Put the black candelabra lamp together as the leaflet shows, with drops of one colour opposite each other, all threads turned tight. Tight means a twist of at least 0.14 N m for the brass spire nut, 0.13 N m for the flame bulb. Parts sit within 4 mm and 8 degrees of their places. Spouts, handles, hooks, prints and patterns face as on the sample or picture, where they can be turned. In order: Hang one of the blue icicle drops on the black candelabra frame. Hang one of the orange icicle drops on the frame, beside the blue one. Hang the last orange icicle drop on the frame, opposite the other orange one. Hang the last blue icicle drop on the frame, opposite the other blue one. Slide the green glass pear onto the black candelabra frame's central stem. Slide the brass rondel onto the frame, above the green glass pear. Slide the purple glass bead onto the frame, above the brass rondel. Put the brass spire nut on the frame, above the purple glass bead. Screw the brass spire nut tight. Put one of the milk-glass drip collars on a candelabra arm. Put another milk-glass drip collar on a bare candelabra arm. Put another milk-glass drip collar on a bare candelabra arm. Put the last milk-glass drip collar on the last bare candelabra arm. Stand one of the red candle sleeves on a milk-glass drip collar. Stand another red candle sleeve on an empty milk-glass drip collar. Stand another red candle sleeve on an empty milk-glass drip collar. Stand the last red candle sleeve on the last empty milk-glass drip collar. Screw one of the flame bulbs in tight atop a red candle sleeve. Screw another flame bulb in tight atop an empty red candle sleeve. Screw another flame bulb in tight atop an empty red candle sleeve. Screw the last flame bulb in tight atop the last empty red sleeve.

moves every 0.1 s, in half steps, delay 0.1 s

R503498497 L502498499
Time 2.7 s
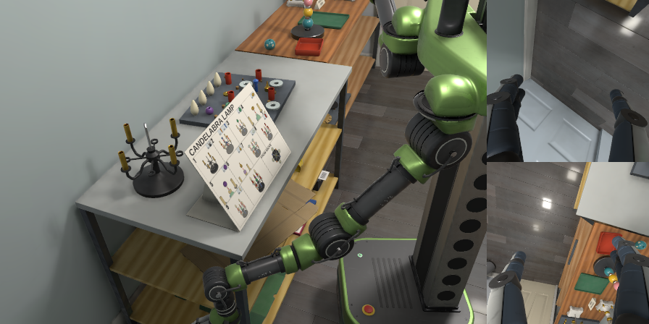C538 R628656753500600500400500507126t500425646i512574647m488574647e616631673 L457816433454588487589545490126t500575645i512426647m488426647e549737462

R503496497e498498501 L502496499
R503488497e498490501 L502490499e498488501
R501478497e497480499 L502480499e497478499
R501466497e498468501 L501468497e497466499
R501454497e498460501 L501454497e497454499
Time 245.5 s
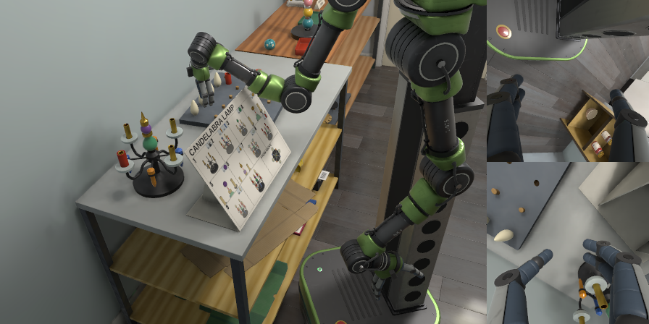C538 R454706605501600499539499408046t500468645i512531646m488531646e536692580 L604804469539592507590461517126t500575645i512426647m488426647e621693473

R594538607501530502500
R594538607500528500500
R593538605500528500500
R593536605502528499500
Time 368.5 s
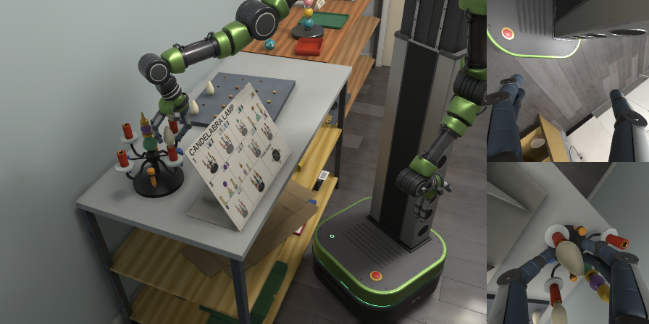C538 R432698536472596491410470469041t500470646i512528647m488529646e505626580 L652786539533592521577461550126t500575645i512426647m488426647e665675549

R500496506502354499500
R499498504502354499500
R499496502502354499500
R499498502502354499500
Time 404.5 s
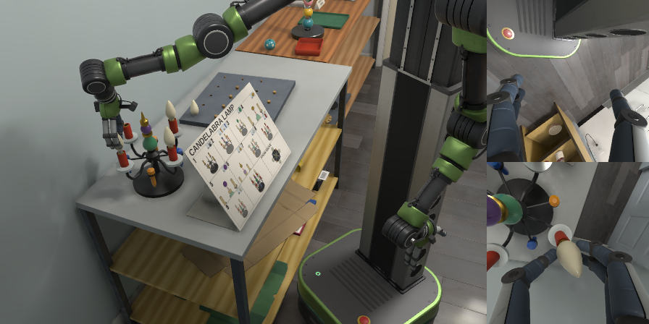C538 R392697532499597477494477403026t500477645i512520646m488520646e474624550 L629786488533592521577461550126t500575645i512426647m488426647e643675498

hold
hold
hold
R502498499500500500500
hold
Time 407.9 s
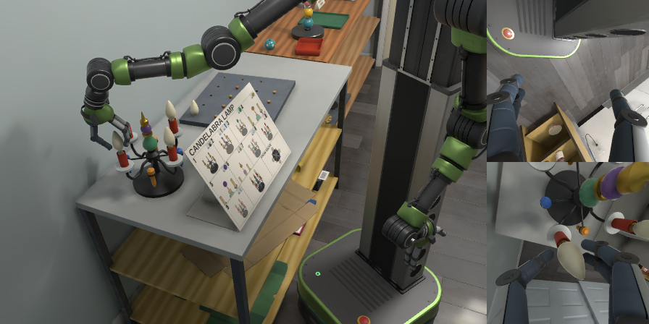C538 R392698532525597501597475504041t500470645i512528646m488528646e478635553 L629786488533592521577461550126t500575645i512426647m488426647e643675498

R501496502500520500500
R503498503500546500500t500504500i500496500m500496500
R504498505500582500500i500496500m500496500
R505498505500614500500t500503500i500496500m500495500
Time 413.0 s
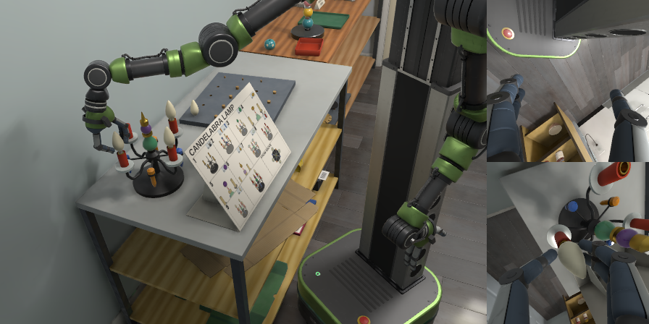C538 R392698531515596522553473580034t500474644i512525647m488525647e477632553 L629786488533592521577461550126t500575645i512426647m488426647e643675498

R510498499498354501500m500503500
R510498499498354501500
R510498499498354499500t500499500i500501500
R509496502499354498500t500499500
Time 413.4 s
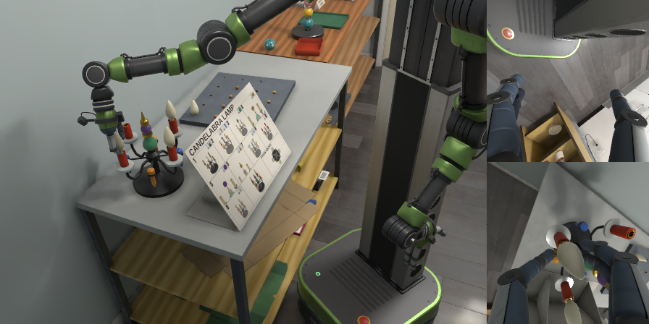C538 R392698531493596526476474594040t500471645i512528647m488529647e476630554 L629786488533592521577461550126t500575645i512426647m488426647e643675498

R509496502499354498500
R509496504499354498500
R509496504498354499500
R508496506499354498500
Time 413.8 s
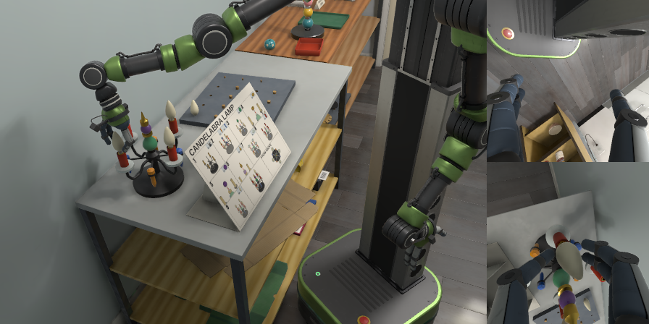C538 R392698532477596512415474545041t500471645i512528647m488529647e473625553 L629786488533592521577461550126t500575645i512426647m488426647e643675498

R508496506500354500500
R505496505500354500500
R505498505500354500500
R504496505500354500500
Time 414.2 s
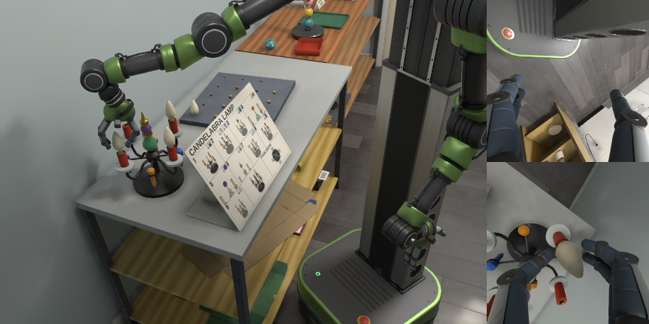C538 R392698532474596493407473476041t500471645i512528647m488529647e473624552 L629786488533592521577461550126t500575645i512426647m488426647e643675498

R501496504502354499500
R501496504502354499500
R499496502502354499500
R501498502502354499500
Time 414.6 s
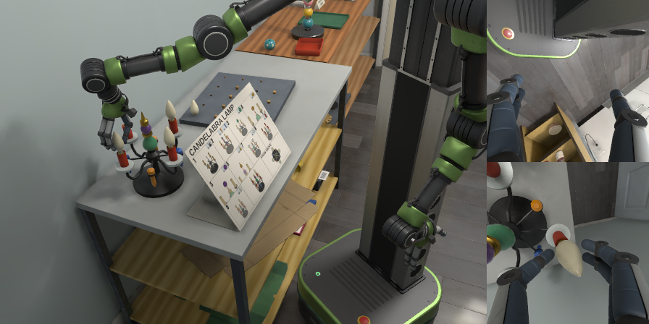C538 R392698532490596475464473410041t500471645i512528647m488529647e474626552 L629786488533592521577461550126t500575645i512426647m488426647e643675498

R498498501502354499500
R498498501501354502500
R498496499501354502500
R499498498501354502500
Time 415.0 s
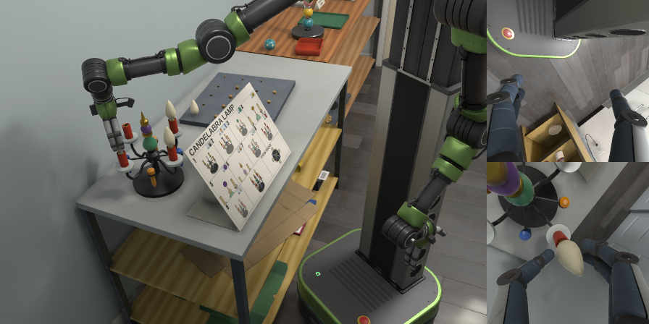C538 R392698532512596476543473414041t500471645i512528647m488529647e475629552 L629786488533592521577461550126t500575645i512426647m488426647e643675498

R499496496501354502500
R499498496501360502500
R499498496501380502500
R499496498499408502500
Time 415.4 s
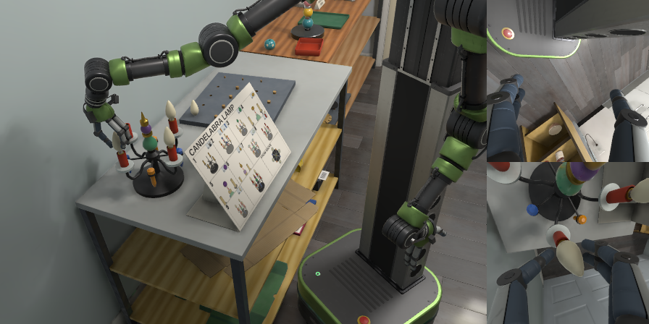C538 R392698532525596490589473464041t500471645i512528647m488529647e477632552 L629786488533592521577461550126t500575645i512426647m488426647e643675498

R500496500499444502500
hold
hold
hold
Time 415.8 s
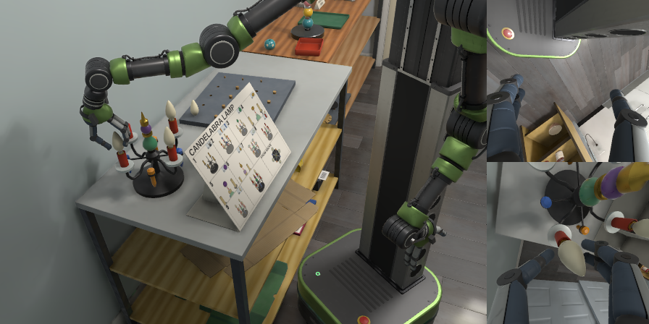C538 R391698532526597501596474503041t500471645i512528647m488529647e478633553 L629786488533592521577461550126t500575645i512426647m488426647e643675498

hold
R506498500t500504500i500496500m500495500
R506500500500504500500i500495500m500494500
R506500500502522499500t500505500i500495500m500494500
R505500503502546499500t500505500i500495500m500494500
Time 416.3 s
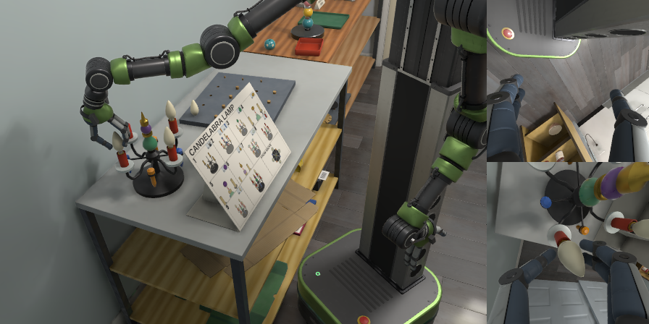C538 R391698532526597500597474503034t500474645i512525647m488525647e478634553 L629786488533592521577461550126t500575645i512426647m488426647e643675498

R505498503500582500500t500504500i500495500m500494500
R505498505500614500500t500499500i500495500m500499499
R506498507500634500500t500505498i500497499m500495498
R506498507502642501500t500512496i500494498m500492497
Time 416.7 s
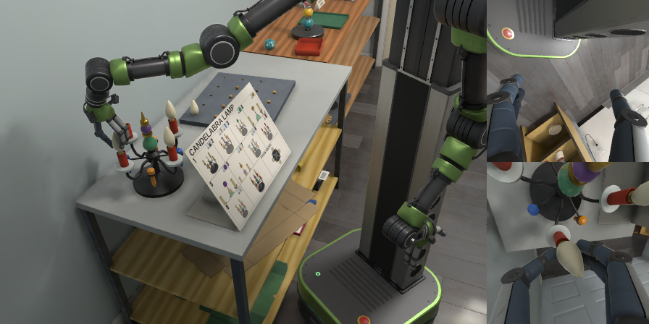C538 R392698532525596491590473467030t500475646i512522647m488522647e478633553 L629786488533592521577461550126t500575645i512426647m488426647e643675498

R508498506502646501500t500517494i500491496m500489496
R507496504502648501500
R509496502502648499500t500515495i500490497m500488497
R509496502502646499500
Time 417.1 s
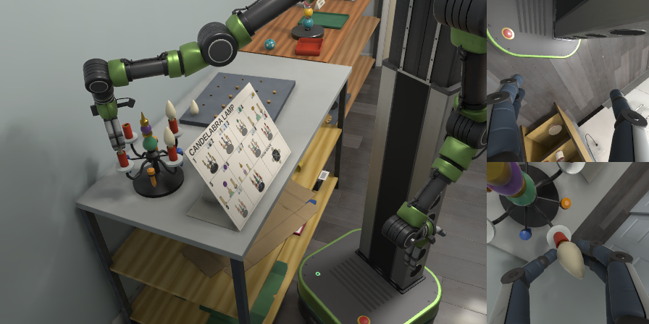C538 R392698532510596475536473411027t500477645i512521646m488521646e477631552 L629786488533592521577461550126t500575645i512426647m488426647e643675498

R510496499502646499500
R510496499502646499500
R510496497502646499500
R510496497500646500500
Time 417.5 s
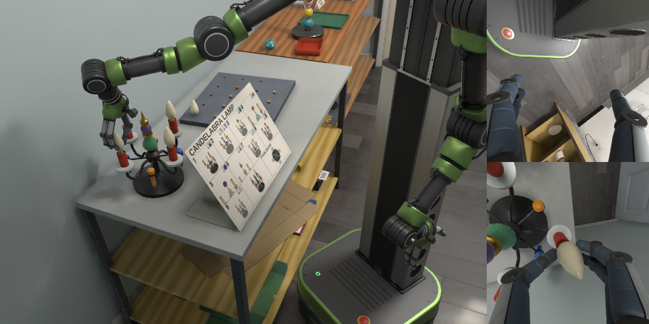C538 R393698532486597478449474418027t500477645i512521646m488521647e474626552 L629786488533592521577461550126t500575645i512426647m488426647e643675498

R509496495500646500500
R507496496500648500500
R507496494499648498500
R505496495499648498500
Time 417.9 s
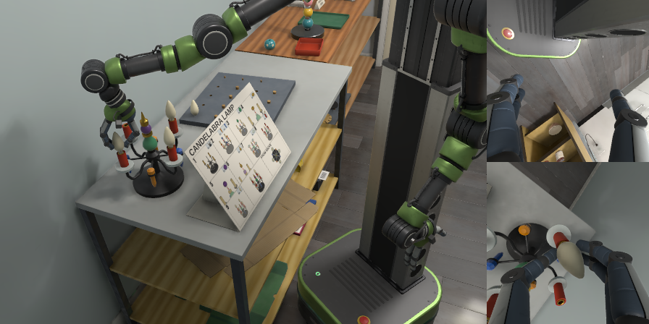C538 R393698532474596496405473484027t500477645i512521646m488521647e474625552 L629786488533592521577461550126t500575645i512426647m488426647e643675498

R503496495499646498500
R503496495500646500500
R501496496500648500500
R501496496498648501500
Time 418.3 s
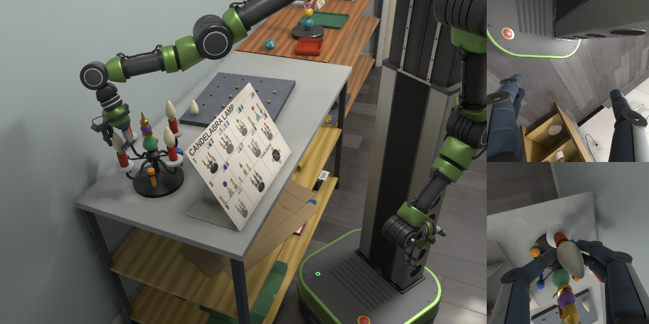C538 R393698531479596517425473560027t500477645i512521646m488521647e474626553 L629786488533592521577461550126t500575645i512426647m488426647e643675498

R499496496498648501500
R499496496498646501500
R498496499498646501500
R498496501498646501500
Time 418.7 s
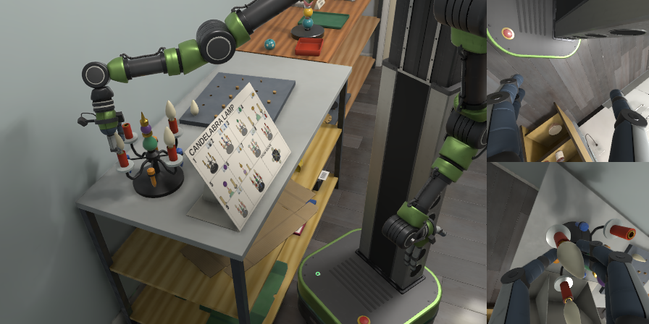C538 R392698531499596527495473596027t500477645i512521646m488521647e476630553 L629786488533592521577461550126t500575645i512426647m488426647e643675498

R498496501498646501500
R499496502501642502500
R498496501501622502500
R500496500501594502500
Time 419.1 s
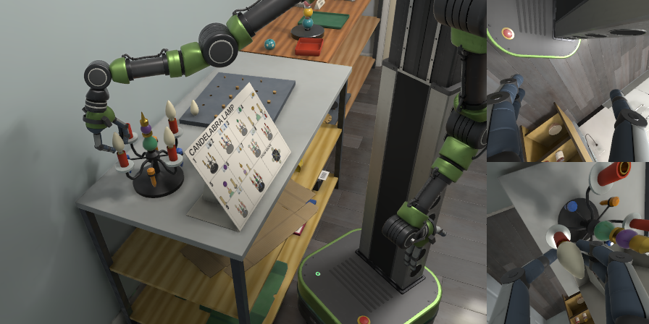C538 R392699531517596520561473575027t500477645i512521646m488521647e477632554 L629786488533592521577461550126t500575645i512426647m488426647e643675498

R502496499499556502500
R502496499
R502496499501510502500
hold
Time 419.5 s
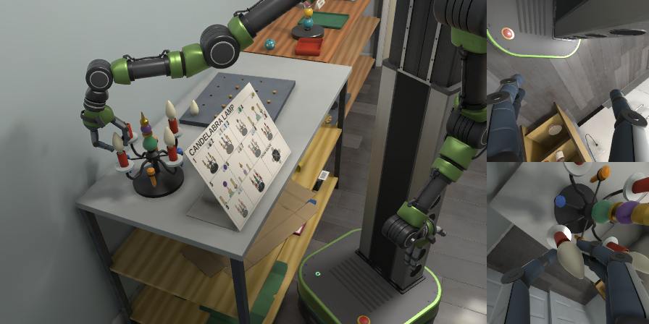C538 R392699532523597511586474543027t500477645i512521646m488521647e478634554 L629786488533592521577461550126t500575645i512426647m488426647e643675498

hold
hold
R502496499500498500500t500507498i500495498m500494498
R504496499500492500500t500499500i500499500m500499500
R503496497500472500500t500498500i500501500m500501500
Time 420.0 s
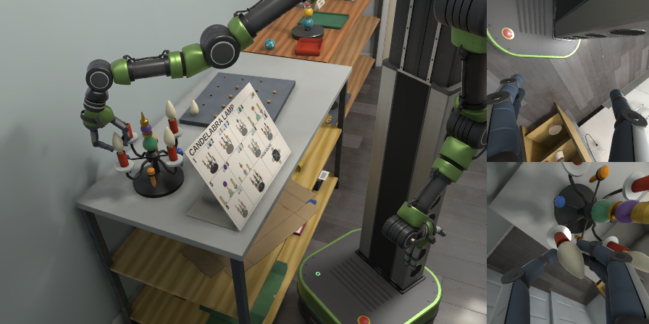C538 R392699532523597512587474542027t500477645i512521646m488521647e478634553 L629786488533592521577461550126t500575645i512426647m488426647e643675498

R505496496500448500500t500497500i500502500m500502500
R507496496500414500500t500497500i500503500m500504500
R507498496500384500500t500496500i500505500m500507500
R508498498498366501500i500505500m500505500
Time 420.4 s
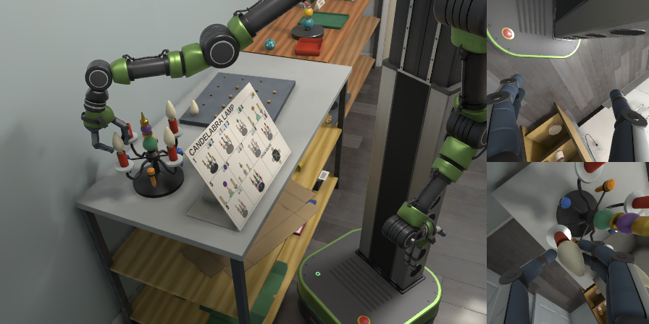C538 R392698531520596518573473563033t500474645i512524647m488524647e478633553 L629786488533592521577461550126t500575645i512426647m488426647e643675498

R508498498498358499500i500503500
R508498500498354499500t500499501
R508496500498354501500
R510498499498354501500
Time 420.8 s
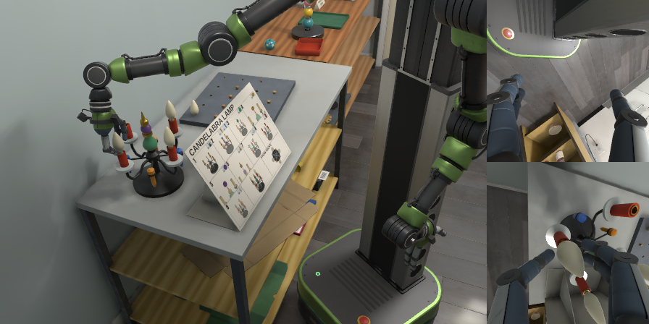C538 R392698531502596527507473596041t500471645i512528647m488529647e476631553 L629786488533592521577461550126t500575645i512426647m488426647e643675498

R511496501498354499500
R509496502499354498500
R509496504499354498500
R509498504499354498500
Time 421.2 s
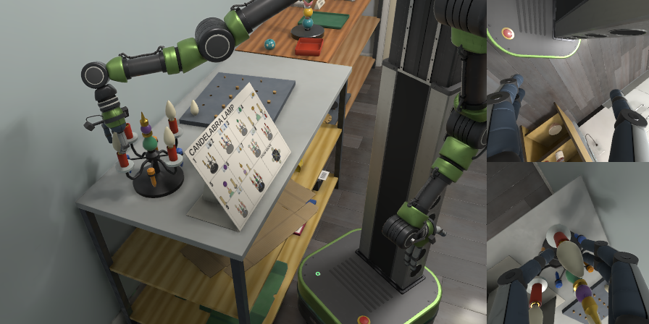C538 R393698531481596519433473569041t500471646i512528647m488529647e475628553 L629786488533592521577461550126t500575645i512426647m488426647e643675498

R508496506499354498500
R506496507499354498500
R505496505499354498500
R504496505500354500500
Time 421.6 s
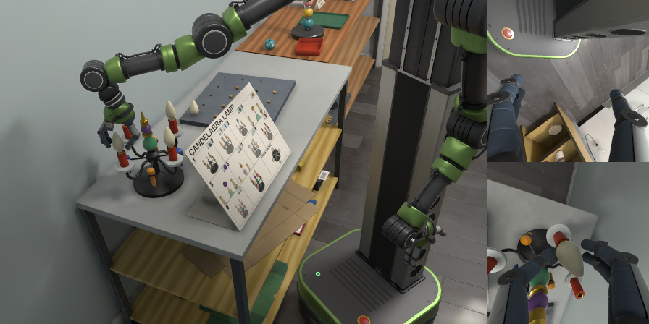C538 R393698532474596499404474496041t500471646i512528647m488529647e473625552 L629786488533592521577461550126t500575645i512426647m488426647e643675498

R503496503500354500500
R501498504502354499500
R501498504502354499500
R501498504502354499500
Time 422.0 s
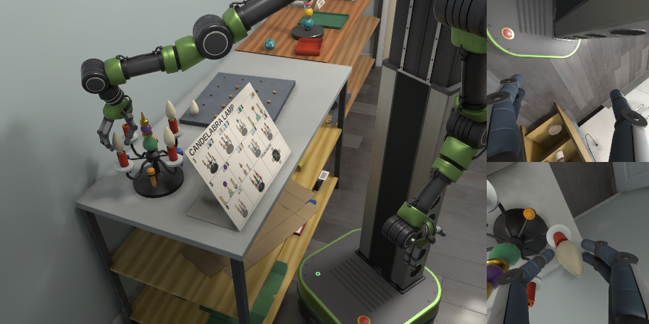C538 R392698532483596479438473426041t500471646i512528647m488529647e474626552 L629786488533592521577461550126t500575645i512426647m488426647e643675498

R501498502502354499500
R498496501502354499500
R498496499501354502500
R498498499501354502500
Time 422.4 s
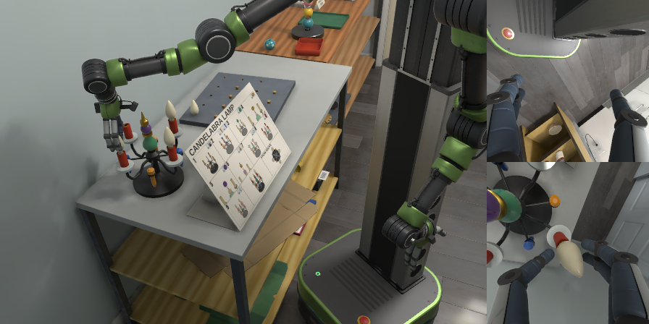C538 R392698532504596474514474405041t500471646i512528647m488529647e475629552 L629786488533592521577461550126t500575645i512426647m488426647e643675498

R498498499501354502500
R499498496501356502500
R499498496501360502500
R499496496501380502500
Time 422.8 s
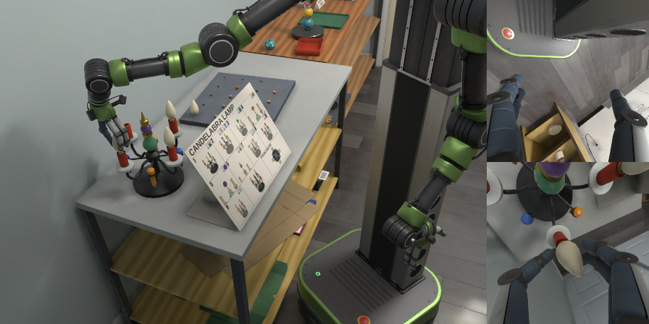C538 R392698532522596486580473447041t500471646i512528647m488529647e477632552 L629786488533592521577461550126t500575645i512426647m488426647e643675498

R499496498501408502500
R502498499501444502500
hold
hold
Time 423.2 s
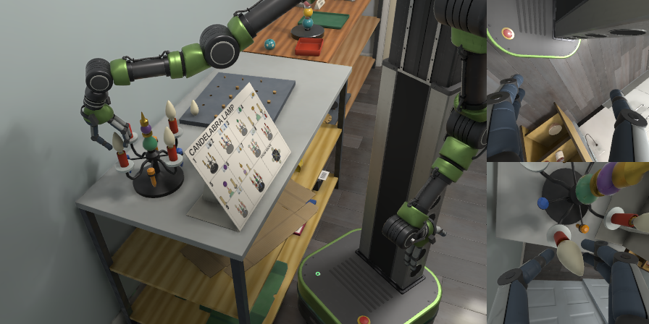C538 R392698532526597500596474497041t500471646i512528647m488529647e478633553 L629786488533592521577461550126t500575645i512426647m488426647e643675498

hold
hold
R502498501498500499500t500505500i500495500m500495500
R501496502498502499500t500506500m500494500
R501496502498520501500t500506500i500495500m500494500
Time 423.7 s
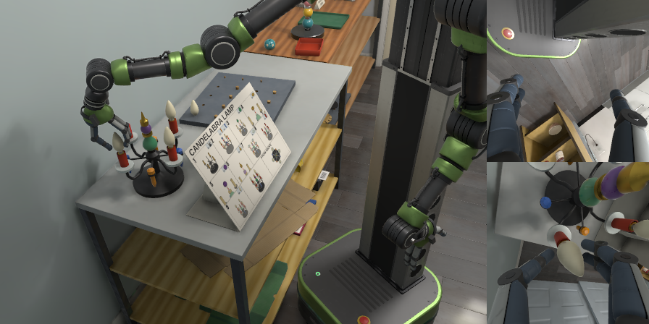C538 R392698532526597501597474504041t500471646i512528647m488529647e478634553 L629786488533592521577461550126t500575645i512426647m488426647e643675498

R503496503500546500500t500506500i500495500m500494500
R505498505500584500500t500506500i500494500m500498500
R505498505502616499500t500505498i500497499m500496498
R506498507502638499500t500512495i500492497m500490496
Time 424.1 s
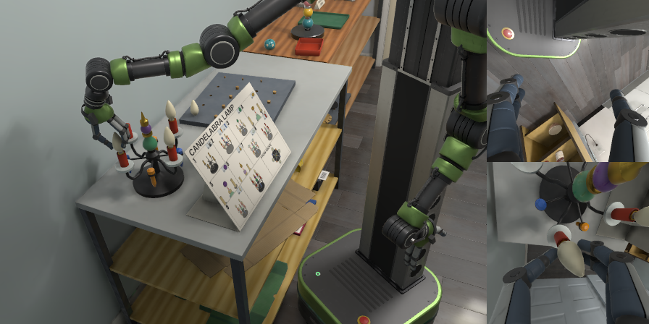C538 R391698532526596495595474483029t500477646i512523647m488523648e478633553 L629786488533592521577461550126t500575645i512426647m488426647e643675498

R508498506502646499500t500518492i500488495m500486495
R507498504502648499500t500519492i500487495m500486495
R509496504502650499500m500486496
R509496502502650499500i500487496
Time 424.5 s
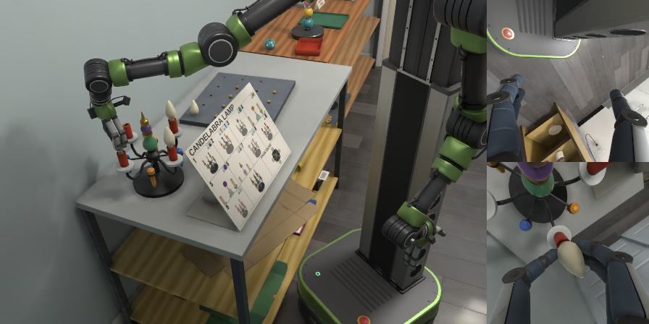C538 R392698532517596479561473426027t500478645i512521646m488522646e477631552 L629786488533592521577461550126t500575645i512426647m488426647e643675498

R508496500502650499500
R508496500502650499500t500517494
R510496497502650499500
R507496496502648499500
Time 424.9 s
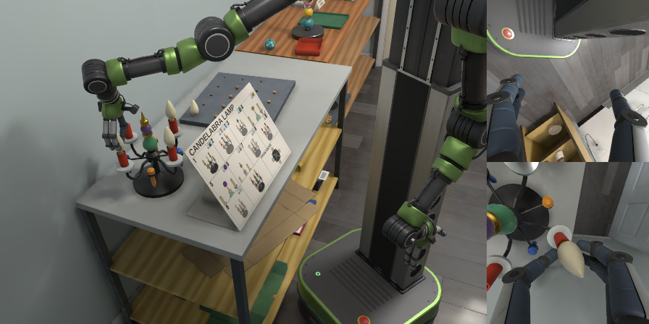C538 R393699533493596474473473407026t500478645i512521646m488522646e474627552 L629786488533592521577461550126t500575645i512426647m488426647e643675498

R507496496502648499500
R505496495499650498500
R505496495499650498500
R503496495498650499500
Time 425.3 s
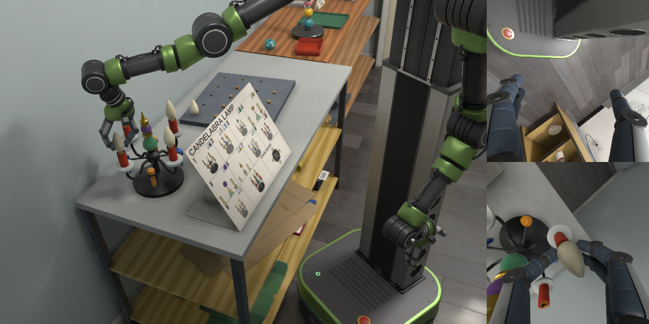C538 R393699532476597489413474459026t500478645i512521646m488521646e473624552 L629786488533592521577461550126t500575645i512426647m488426647e643675498

R502496493498650501500
R500496494498650501500
R498496494498650501500
R497496497498650501500
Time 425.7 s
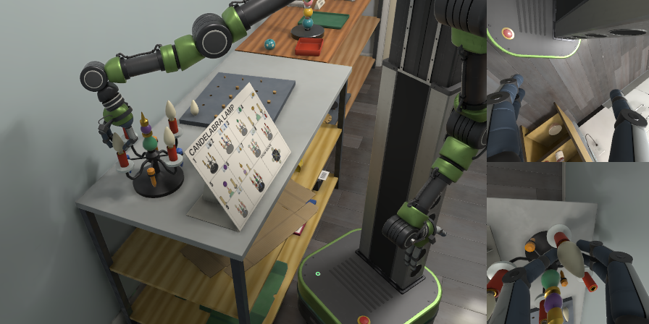C538 R393699531475596509408474529026t500478645i512521646m488521646e474625552 L629786488533592521577461550126t500575645i512426647m488426647e643675498

R497496497498652501500
R495496497498652501500
R496496499498652501500
R496496501499650502500
